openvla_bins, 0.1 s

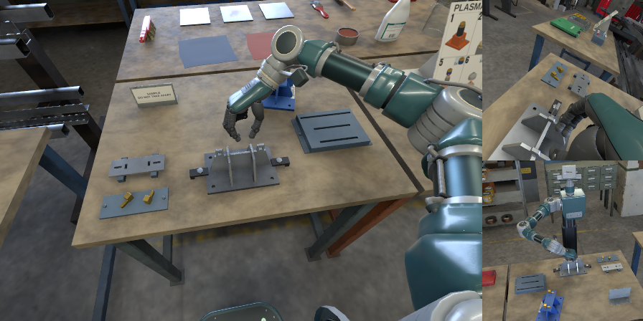R 8 -66 582, 1 77 64, -98 13 -15, 21, tips 16 28 124, 21 65 125, 6 64 125, -10 40 60, -21 38 55. Base. Head -10 54. Camera 554, 0 -59 -81

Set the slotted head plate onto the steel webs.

111 127 125 131 145 144 139 128 124 128 128 132 128 128 133 128 128 130 129 128 128 128 128 128 128 128 128
